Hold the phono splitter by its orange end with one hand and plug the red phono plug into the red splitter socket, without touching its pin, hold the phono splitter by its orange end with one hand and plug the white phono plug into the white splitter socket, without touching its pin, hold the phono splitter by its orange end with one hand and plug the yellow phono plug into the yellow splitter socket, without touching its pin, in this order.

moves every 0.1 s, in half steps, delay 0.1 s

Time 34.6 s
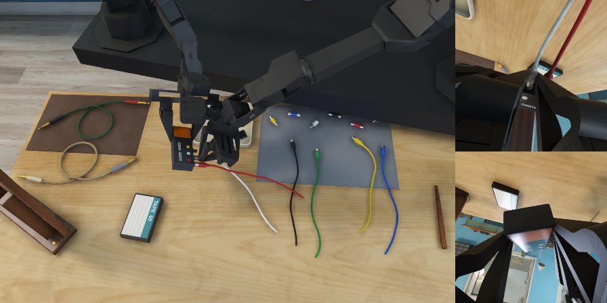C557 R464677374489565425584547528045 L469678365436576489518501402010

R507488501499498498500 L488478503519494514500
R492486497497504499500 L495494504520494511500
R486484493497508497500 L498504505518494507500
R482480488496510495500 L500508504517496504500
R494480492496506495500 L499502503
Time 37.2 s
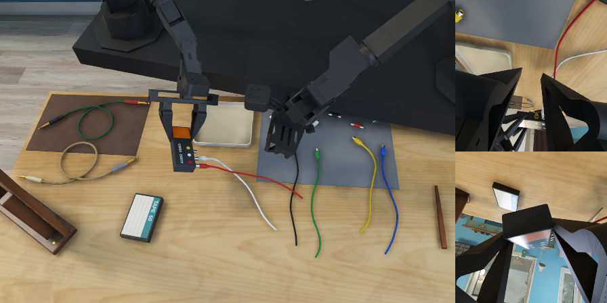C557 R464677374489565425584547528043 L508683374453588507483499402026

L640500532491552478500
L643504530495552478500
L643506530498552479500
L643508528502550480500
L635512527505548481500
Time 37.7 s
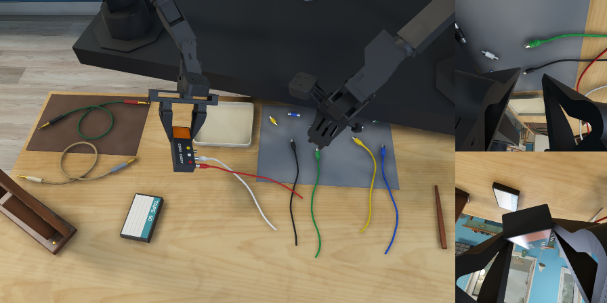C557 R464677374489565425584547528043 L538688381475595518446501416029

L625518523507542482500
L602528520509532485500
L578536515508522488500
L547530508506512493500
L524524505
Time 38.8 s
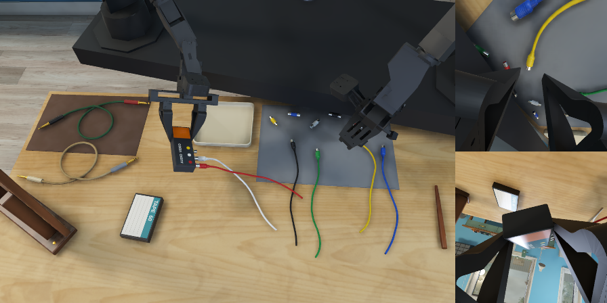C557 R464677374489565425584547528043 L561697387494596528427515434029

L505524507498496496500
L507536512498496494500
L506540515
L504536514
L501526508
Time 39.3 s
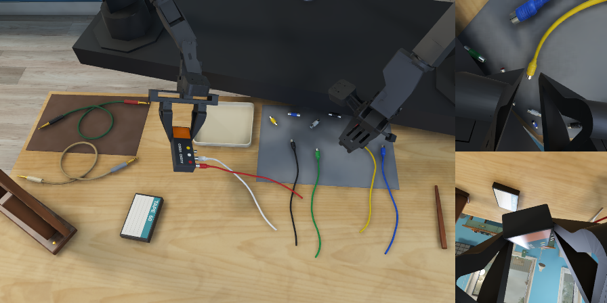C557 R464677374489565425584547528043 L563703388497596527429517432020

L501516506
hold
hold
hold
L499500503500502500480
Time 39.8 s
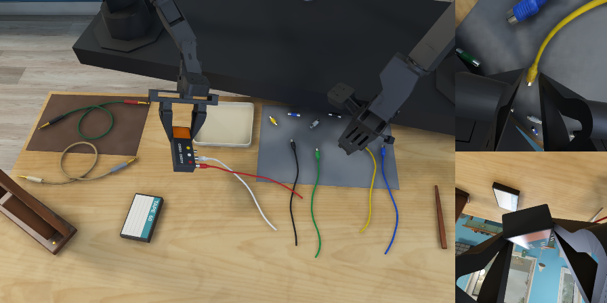C557 R464677374489565425584547528043 L563706389497596527429517432020

hold
hold
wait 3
L496498502501500502510
L496496500499500503506
L490490498493500509500
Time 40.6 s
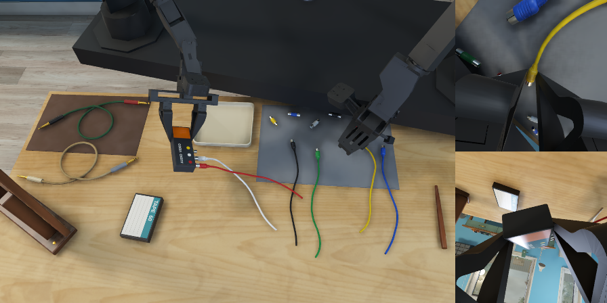C557 R464677374489565425584547528043 L563706389497596527429517432018

L489484494489500515500
L489484494488502518500
L489488494490502517485
hold
L492490497495500509500
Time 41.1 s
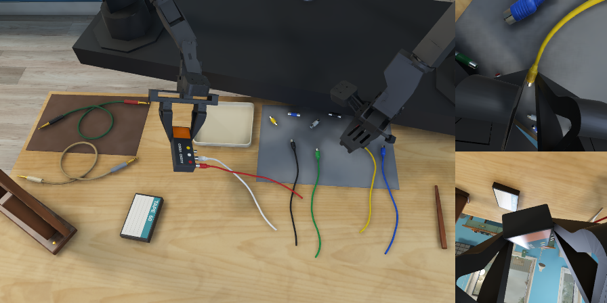C557 R464677374489565425584547528043 L563706388491597523428510432010

hold
hold
L483476492497500508500
L473460483496498510500
L465442478496496510500
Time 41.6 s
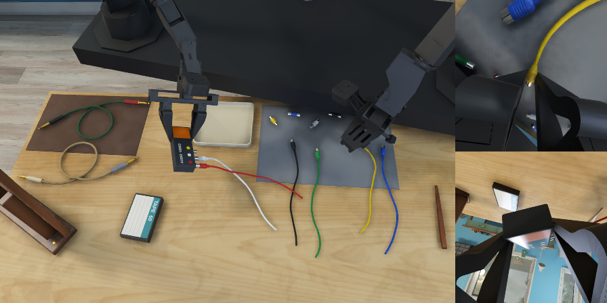C557 R464677374489565425584547528043 L562706388489597522428508431010

L454428474495492513500
L433418474494480518500
L408414478494470522500
L381422481498454527500
L359432486502446530500
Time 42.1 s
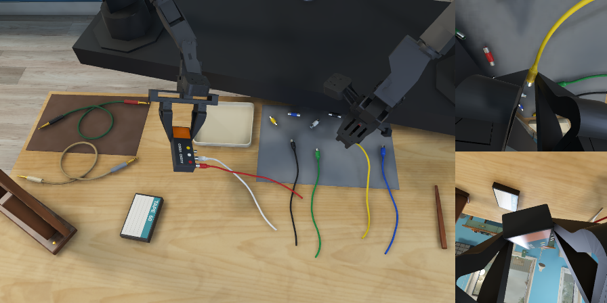C557 R464677374489565425584547528043 L553695385480596518437502422010

L341432485506438534500
L332432485509436535500
L330440484512438534500
L331450481516442532500
L328466480519448529500
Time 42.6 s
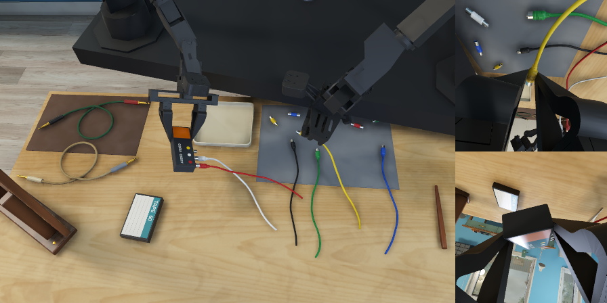C557 R464677374489565425584547528043 L524684382456589510477499403010

L327476476521452528500
L327484476521458528500
L330484479521462528500
L344482480519468524500
L362478483515476520500
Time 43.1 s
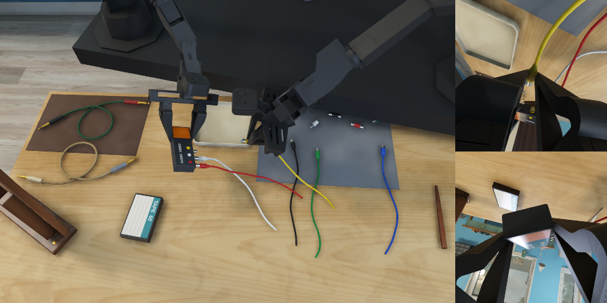C557 R464677374489565425584547528043 L492683377440580505509513401010

L389472484508486514500
L414468487502494510500
L440468491
L460470493
hold
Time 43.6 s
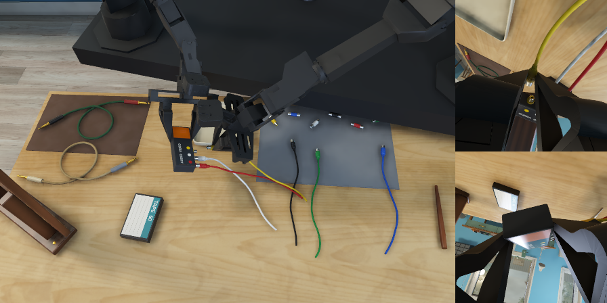C557 R464677374489565425584547528043 L474682374435576504517520403010

hold
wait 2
L489476494
L490474487
L487472480
L486470473
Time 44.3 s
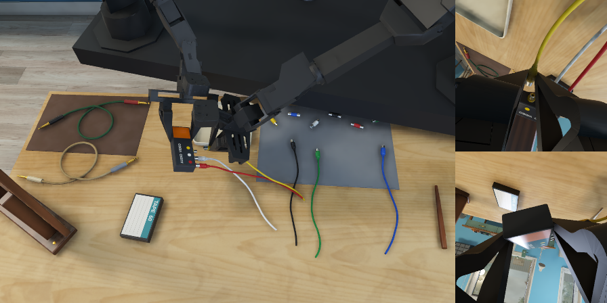C557 R464677374489565425584547528043 L474682374435576504517519403010

L485470474
L484470478
hold
hold
hold
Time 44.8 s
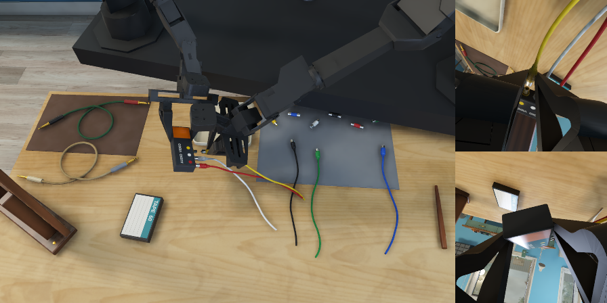C557 R464677374489565425584547528043 L473681370435576504516519403010

hold
L486474497
L483474501
L481474502
L479472502
L479470502
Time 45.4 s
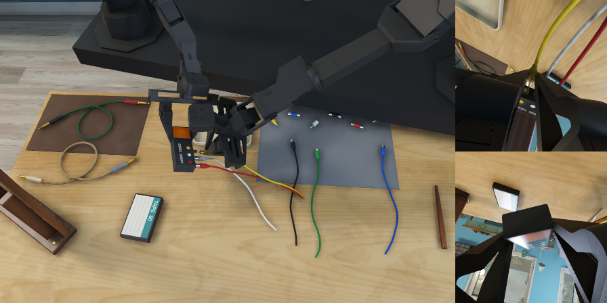C557 R464677374489565425584547528043 L472680370435576504517520403010

L480466500
L480464498499502507500
L481462495
L481460495498500510500
hold
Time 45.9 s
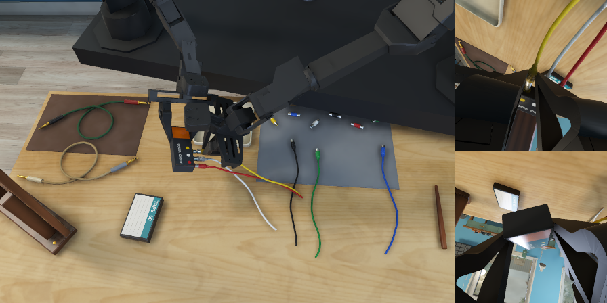C557 R464677374489565425584546527043 L470680370435576505517520403010

hold
R524482505497492497500 L481450495496502510500
R542486512499486498500 L475438493494504511500
R564492523499478498500 L466420493494506516500
R584496534502470499500 L459404491493504520500
R587498535 L457402490495504519500
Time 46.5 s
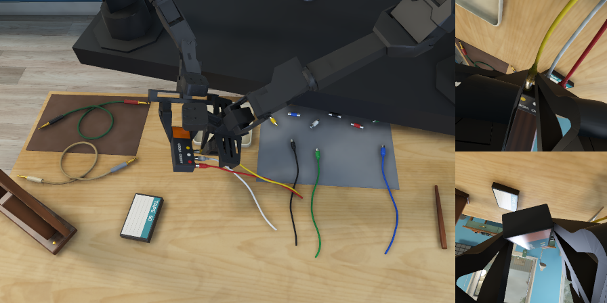C557 R464676373490565425585545528043 L469679369436577505514518403010

R586498537503470501500 L457402492496502517500
R588498538 L459404496494504518500
L462402497492506521500
L463390494490506528500
R593498539502466504500 L461376495489504535500
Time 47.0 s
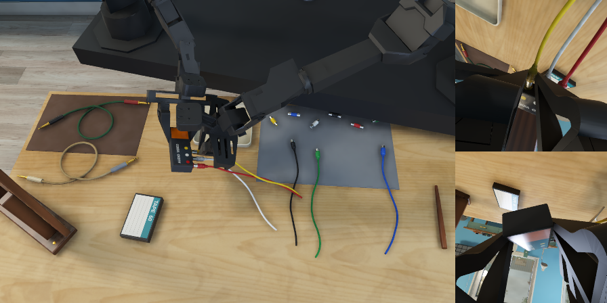C557 R463676373489565425585545527044 L468678369439579507511518402010

L459370496492498536500
L461370499494494533500
hold
L468370503
hold
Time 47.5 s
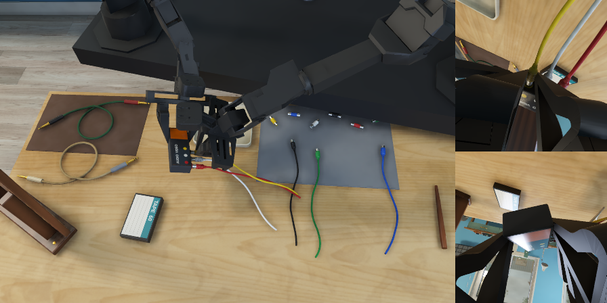C557 R463676373489565425586544526044 L467678368435576506511517402010

hold
R578494530501472502500 L470396502498498525500
R559490521499480498500 L473424498502498521500
R547482513497486497500 L480452498507498517500
R536476504496490495500 L487480499509498511500
R523472497494494496500 L493498503511498506500
R509470492494500496500 L498512505510498504500
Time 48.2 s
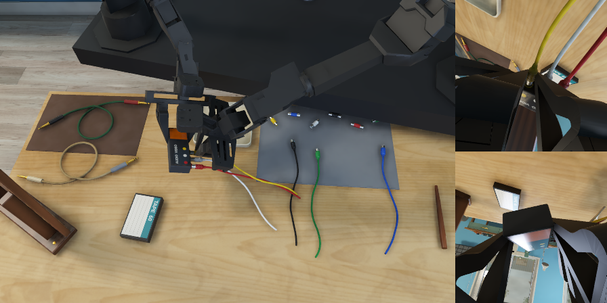C557 R463676372489565425586544526044 L466678368434575508511521403010

R501466487493504494500 L503518507511498500500
R496466485493506494500 L506518508
R498470486493504494500 L502500504504500500500
R502476488494502496500 L496482502502500504500
R503476488 L496478500500500504500
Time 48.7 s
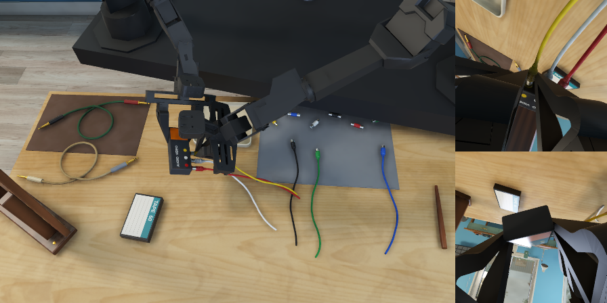C557 R463677373489566425586544527043 L466679369433573512512527404010

hold
hold
R502478490 L493474499500500504510
L490468498499500507506
R502480490495500498500 L490454498498500510500
L493440494
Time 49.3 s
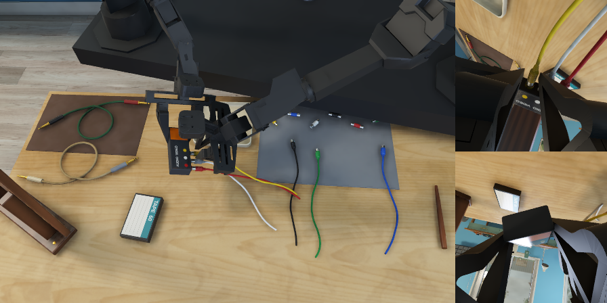C557 R463676373489566425586544526043 L466679369433573512512527404020

L503438497
R501480491497500497500 L517434499498498510500
R502484490497504497500 L540426498498498510500
R502490488498508494500 L565422498499496507504
R506496482494516492500 L593420495503494501500
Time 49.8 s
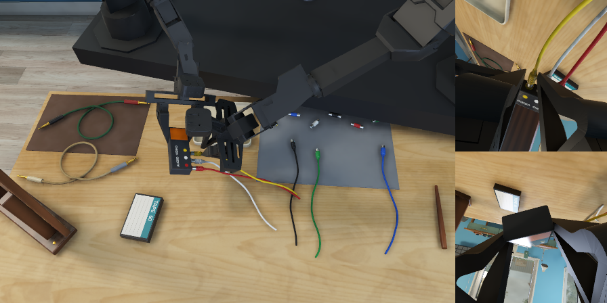C557 R462677373489566426586544526043 L471678370433573512512527404016

R509504476493526490500 L619418488506492493507
R517512469492536486500 L639416480508490488500
R524516464491544484500 L652416474509486485505
R527520460488550481500 L657420476509486485500
R526522459485552480500 L658424478510484487504
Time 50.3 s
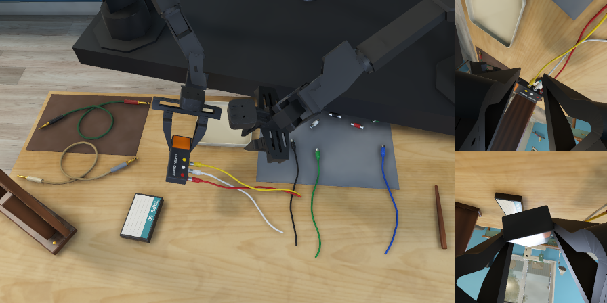C557 R463681369478565428592538506043 L497670368441579513521531407029

R526524459484554478500 L658426478511484489500
R526526459484556478500 L658428478509482490504
R528524458483556477500 L657430476508478492500
R528524458482556477500 L653432480506478493500
R525524457481558476500 L639440484505478496500
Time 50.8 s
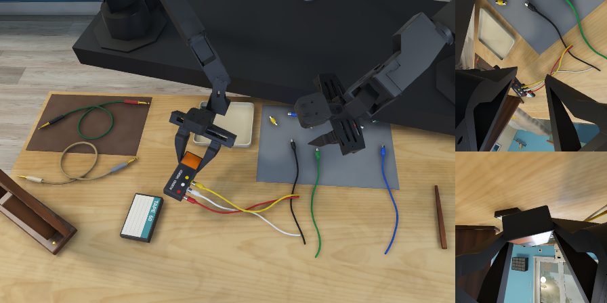C557 R467689362459564434591525467043 L528661364448584513535535413037

R523524457480558474500 L617448489503480497503
R522526460480556474500 L585460494502486499500
R519528464481550476500 L551468498501492502500
R515528470485538480500 L526476500499496503500
R511526474487526486500
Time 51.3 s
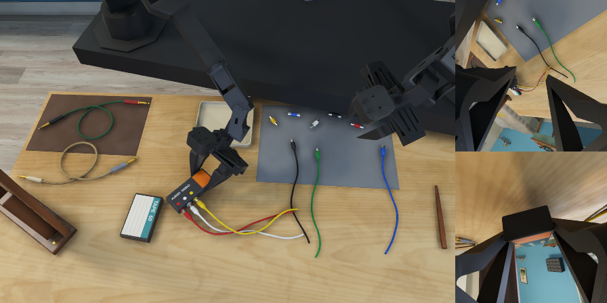C557 R471698356447564445575506434043 L548655362450586510546537419040

R508518477
R507510480491506495500
R506498482
R504490485
hold
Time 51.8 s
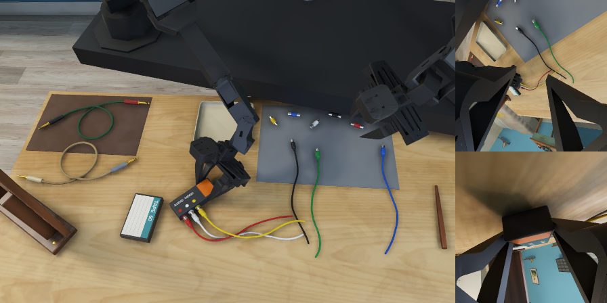C557 R472703354445565447570501428043 L548655362450586510546537419040

hold
R503488488497500497521
R504486490
R505474491
R505462496497502497500
R509448501
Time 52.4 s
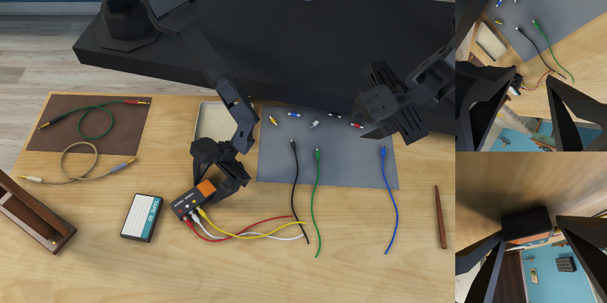C557 R472703353445565447570501429064 L548655362450586510546537419040

R515430504
R525404509
R536380513
R545360520
R551346522491498493500
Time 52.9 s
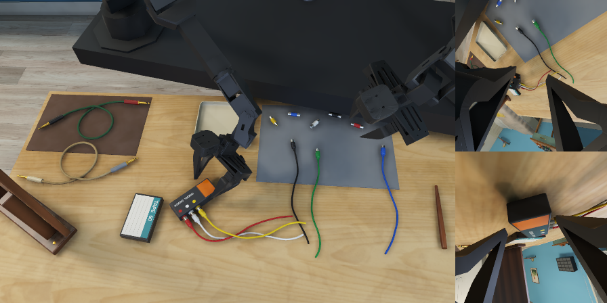C557 R473697356444565448569503428064 L548655362450586510546537419040

R549346523
R544358521
R532384514
R522410506
R514430498
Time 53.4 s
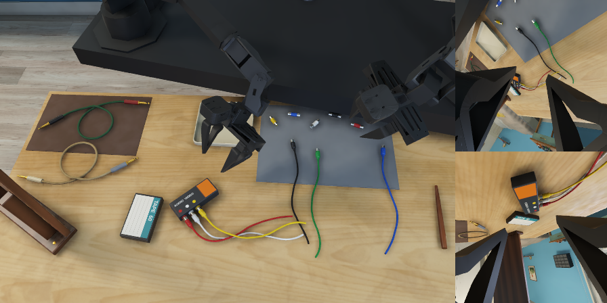C557 R480678361444564447570502429064 L548655362450586510546537419040

hold
hold
hold
hold
hold
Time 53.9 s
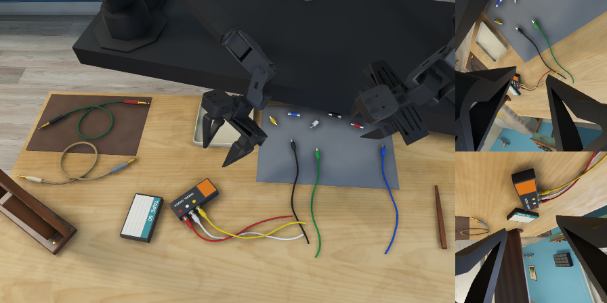C557 R481675362444564448570502428064 L548655362450586510546537419040

hold
hold
hold
hold
hold
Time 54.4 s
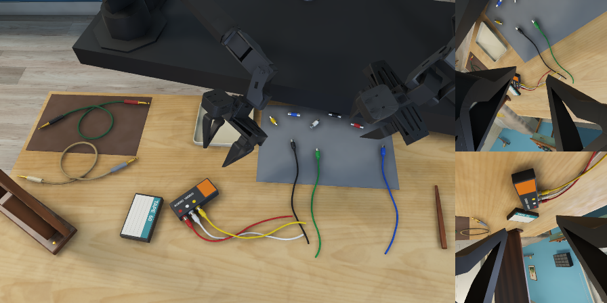C557 R481675362444564448570502428064 L548655362450586510546537419040

done
